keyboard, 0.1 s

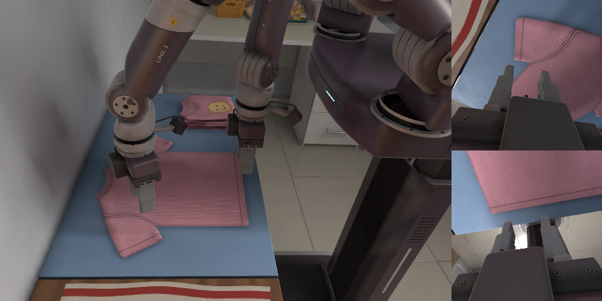R 79 491 612, 0 100 1, -5 -1 100, 40. L -125 494 486, 1 100 1, -51 0 86, 39. Base. Camera 1391, 4 60 80, 100 -7 0

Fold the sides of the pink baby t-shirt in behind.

R> d1 f10 s11 x3 L> a2 f10 s4
